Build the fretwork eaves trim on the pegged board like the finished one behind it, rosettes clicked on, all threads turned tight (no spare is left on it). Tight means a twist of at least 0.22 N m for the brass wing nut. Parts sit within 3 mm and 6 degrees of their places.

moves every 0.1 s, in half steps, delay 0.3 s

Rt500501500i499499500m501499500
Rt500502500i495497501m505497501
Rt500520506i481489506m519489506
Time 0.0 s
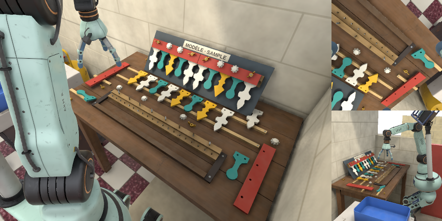C546 R434599415500600501411500546142t500418647i571541647m429541647e442521330

Rt500526507i481489505m519489505
Rt500523505i481489504m519489504
Rt500513501i484491501m516491501
Rt500507500i487493500m513493500
Rt500507499i490494499m510494499
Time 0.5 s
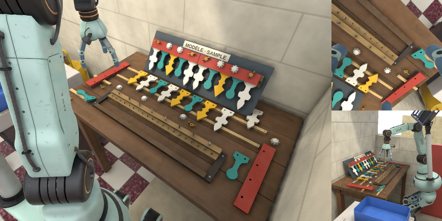C546 R434599415500600501411500546114t500435652i557532651m443532651e442521330

Rt500508498i492496498m508496498
Rt500510497i494496498m506496498
Rt500511496i494497497m506497497
Rt500511495i494497497m506497497
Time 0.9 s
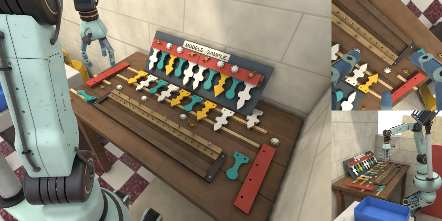C546 R434599415500600501411500546078t500450653i540523652m460523652e442521330

Rt500508497i494497497m506497497
Rt500504498
R494506503499504499500
R486516509499510499500
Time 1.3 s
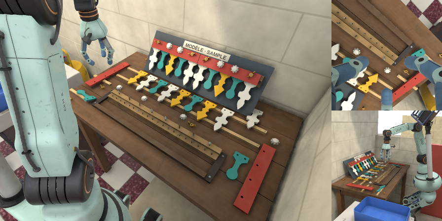C546 R434599415500600501411500546057t500464648i531518649m469518649e442521330

R470532518494520497500
R452552528490532496500
R434570538489544494500
R425582544486552494500
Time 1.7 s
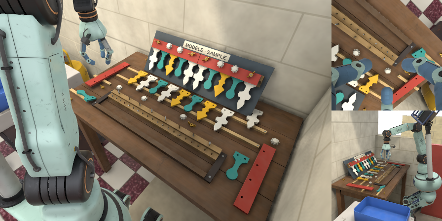C546 R432601416501600500413501549049t500468646i528516647m472516647e441522332

R422588547484554496500
R422588547486554497500
R420590547486556500500
R422586547486556503500
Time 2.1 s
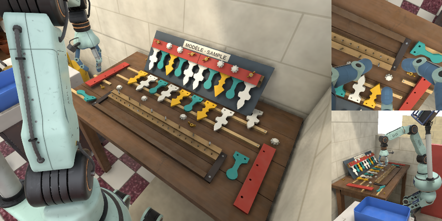C546 R419615423503599490433510573049t500468646i528516647m472516647e435530349

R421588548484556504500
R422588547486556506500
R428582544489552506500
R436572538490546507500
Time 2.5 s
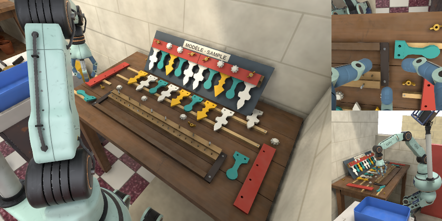C546 R401634434497597478468520593049t500468646i528516647m472516647e426547369

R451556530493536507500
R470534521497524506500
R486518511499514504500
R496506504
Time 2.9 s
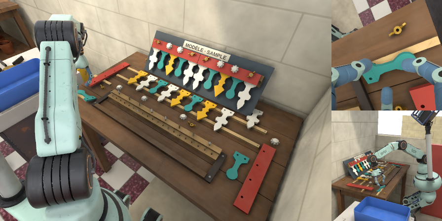C546 R385652443484594471504530595049t500468646i528516647m472516647e419568382

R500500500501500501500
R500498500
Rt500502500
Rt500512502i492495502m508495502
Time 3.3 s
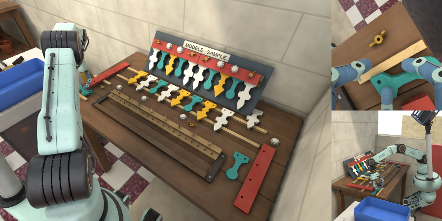C546 R381657446478593471515533593049t500468646i528516647m472516647e418574385

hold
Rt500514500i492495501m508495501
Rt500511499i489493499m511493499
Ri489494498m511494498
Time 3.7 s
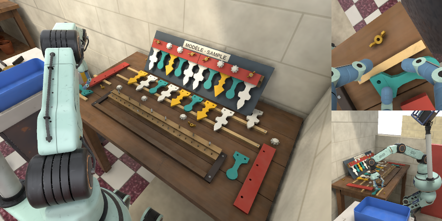C546 R381657446478593472514532594044t500471647i527516647m473516647e418573385

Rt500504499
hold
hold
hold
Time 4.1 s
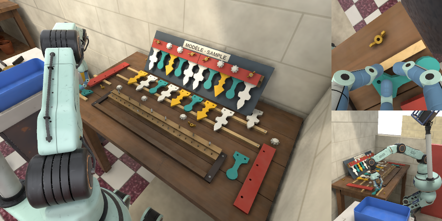C546 R381657446478593472514532594015t500487647i514508648m486508648e418573385

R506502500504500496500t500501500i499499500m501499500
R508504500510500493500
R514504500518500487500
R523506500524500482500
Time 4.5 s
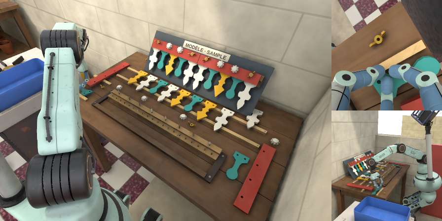C546 R381657446478594472515531594008t500488647i510506647m490506647e418573385

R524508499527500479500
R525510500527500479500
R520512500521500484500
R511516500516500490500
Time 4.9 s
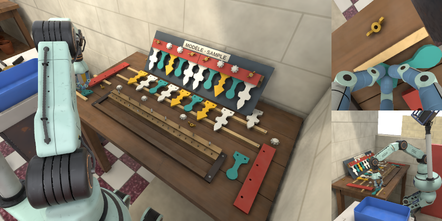C546 R385659446489598486517516597006t500489647i509505647m491505647e418565381

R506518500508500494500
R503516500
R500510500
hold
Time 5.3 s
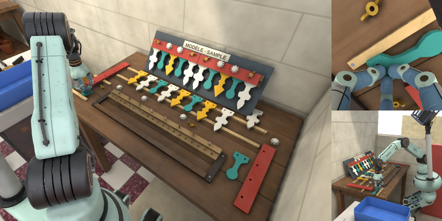C546 R389662447499600500518500598006t500489647i509505647m491505647e418558376

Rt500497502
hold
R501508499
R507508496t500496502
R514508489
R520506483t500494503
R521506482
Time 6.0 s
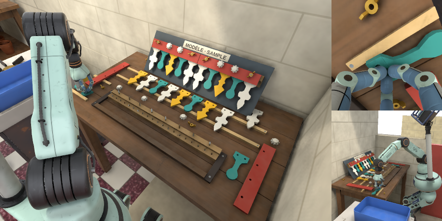C546 R389663447499600501518499598004t500491646i509505647m491505647e418558376

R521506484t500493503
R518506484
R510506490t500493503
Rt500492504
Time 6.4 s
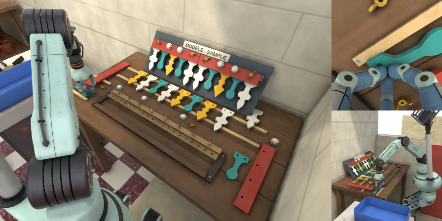C546 R393663444499600501518499598004t500492646i510505647m491505647e420555375

hold
Rt500492504
Rt500492503
Rt500491503
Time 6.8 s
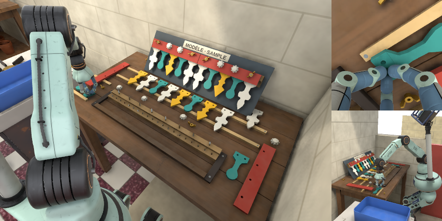C546 R395663442499600501518499598005t500491646i509505647m491505647e421554374

R500502497
R500490497
R499472499
R500450500t500498501
R500448500t500505499
R500458500t500506498
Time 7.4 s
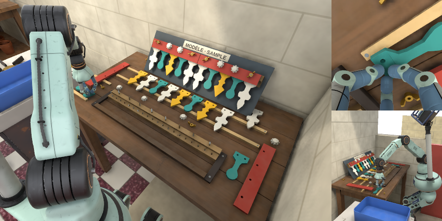C546 R395662442500600501518499598009t500485648i509505647m491505647e422553374

R500478500t500505498
R499490501
hold
hold
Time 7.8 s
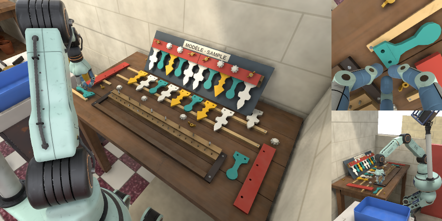C546 R395652442500600501518499598008t500486648i509505647m491505647e422549370

hold
Rt500489498i508505499m492505499
Rt500485501
Rt500473506i508505499m492504499
Rt500473504i510506501m490506501
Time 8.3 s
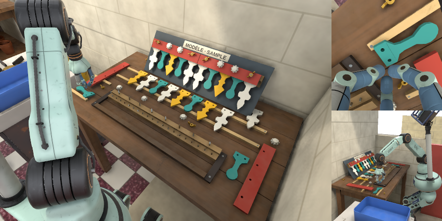C546 R395651442500600501518500598006t500488647i509505647m491505647e422549370

Rt500473502m492505501
Rt500472499
Rt500472496
Rt500477495
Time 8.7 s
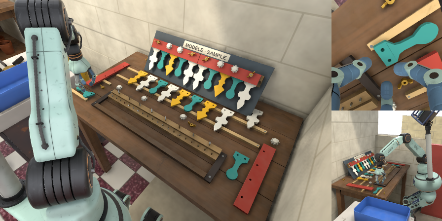C546 R395651442500600501518500598038t500462651i519511646m481511646e422549370

Rt500483496
Rt500489498i501500500
Rt500492498
Rt500491497
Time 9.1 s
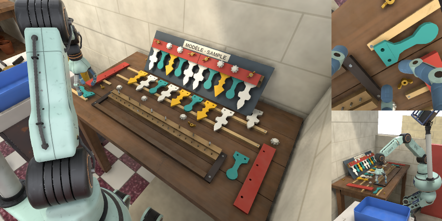C546 R395651442500600501518500598069t500428648i524514647m476514647e422549370

R500500500500502500500t500491497
R499500501499516499500t500492497
R493500504497536497500t500494497
R489500509494564494500
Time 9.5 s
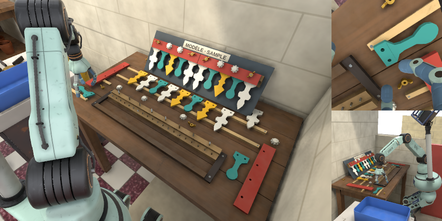C546 R395651442500600501518500598079t500414645i525514647m476514647e422549370

R486500511490588493500
R484502513489600494500
R486502514490602496500
R486500514489602497500
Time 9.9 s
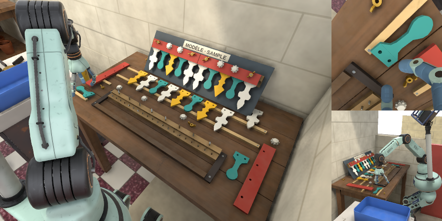C546 R394651443501600498544501590085t500405641i525514647m476514647e421551372

R484500513489604500500
R484502513489604503500
R486502511489602506500
R489506511492594506500
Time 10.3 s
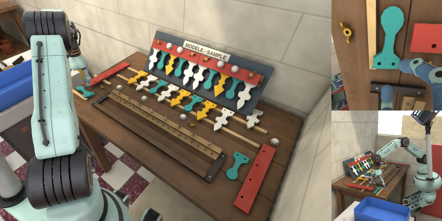C546 R390651446499599489594505534085t500405640i525514647m476514647e419559377

R490512510494584506500
R493524504497554506500
R497530503499526504500
R500522500
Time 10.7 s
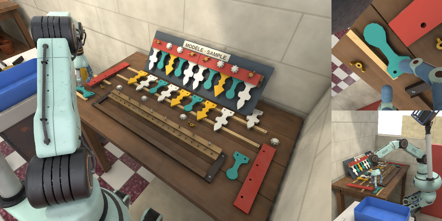C546 R387651448485598486591508459085t500405640i525514647m476514647e421562379

R500508500500502500500
hold
hold
R499508501499500499500
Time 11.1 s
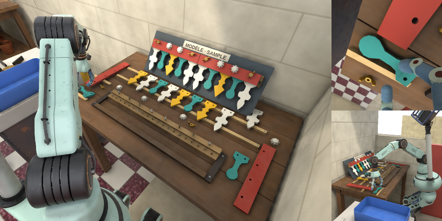C546 R386657449479597489577509437085t500405640i525514647m476514647e422562380

R497518503497504497500
R496530504497506497500
R494538506497506497500
R497534503497504497500
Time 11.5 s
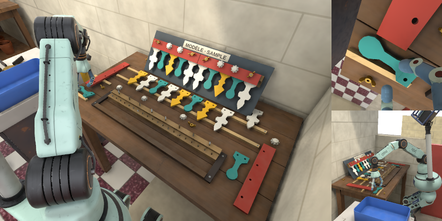C546 R386657449480597489577509436085t500405640i525514647m476514647e422563380

R499522501
R500512500
hold
Rm499500500
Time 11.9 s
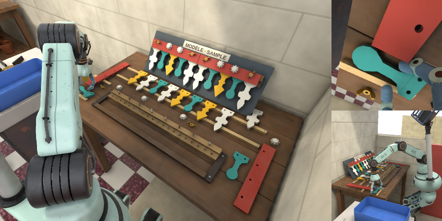C546 R385664450481597487574506433085t500405640i525514647m476514647e420568383

hold
Ri491495500m508495501
Ri492496502m508495502
hold
hold
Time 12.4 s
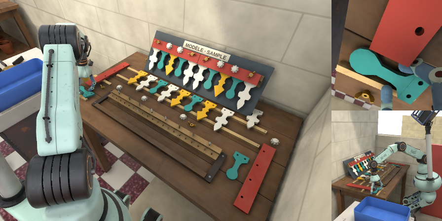C546 R385665450481597487574505433085t500405640i524514647m476514646e420569383

hold
hold
hold
hold
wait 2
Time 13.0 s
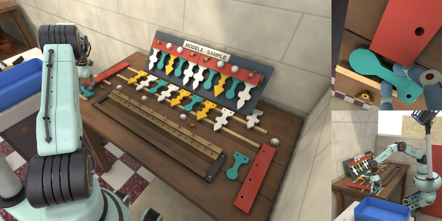C546 R385665450481597487574505433073t500405640i516510648m483509648e420569383

R500488500
R500472500
R500448500
R503434497500496500500
R513440490501486499500
R524458482503476497500
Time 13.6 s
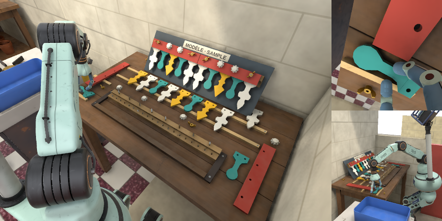C546 R385661450481597487574505433073t500405640i517510649m483509648e420567382

R531480477504468499500
R537492474504464499500
R538498473504464499500
R537500474504464499500
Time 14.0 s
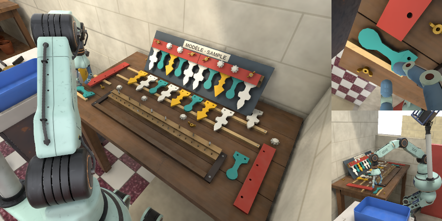C546 R388650447484598487582506443073t500405640i517510649m483509648e422560378

R535500473504464499500
R535500473504464499500
R538500473504464499500
R537500474503466500500
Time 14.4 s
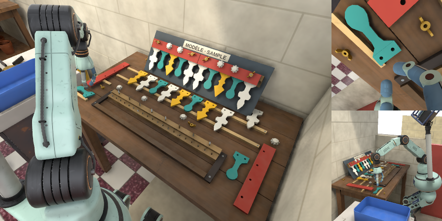C546 R397650441489599487595507469073t500405640i517510649m483509648e425553374

R537500474503464500500
R537500474506464500500
R537498472504464501500
R537498472504464501500
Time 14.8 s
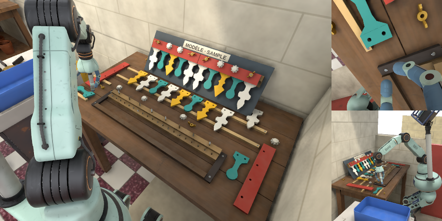C546 R405650435493599488600507495073t500405640i517510649m483509648e429548370

R537500474504464501500
R538500473504464501500
R538500473504466501500
R538500473503464503500
